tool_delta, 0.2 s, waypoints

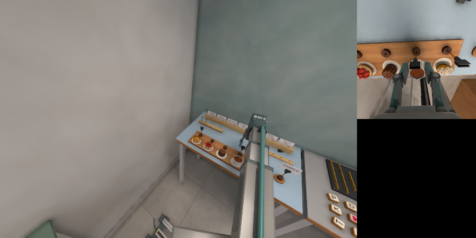R 465 669 540, -3 100 -5, 79 -1 -62, 38. Base. Camera 795, 0 62 78, 100 0 0

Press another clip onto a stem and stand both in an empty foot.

R511512486500501500512 B500500500
